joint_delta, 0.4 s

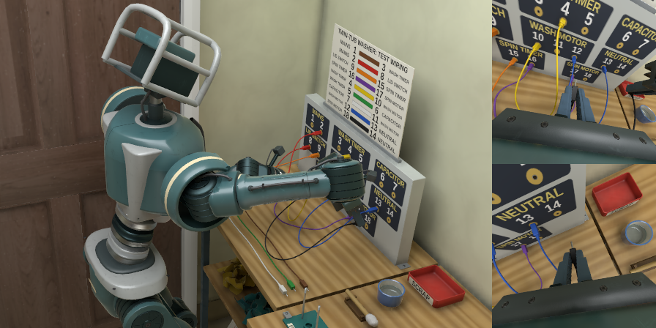R joints 110 38 -125 106 -112 62 -89, 544 -209 145, 47 -13 -87, -28 -96 0, 11. L joints 21 3 -49 116 -22 -75 46, 493 -24 154, 89 -19 -42, -15 -98 13, 11. Torso joints 395. Base. Camera -505 -1315 1149, 45 74 -49, 87 -49 5

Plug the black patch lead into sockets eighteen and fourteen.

R493505502471511458409489 L562409549273623572510489 B500500500
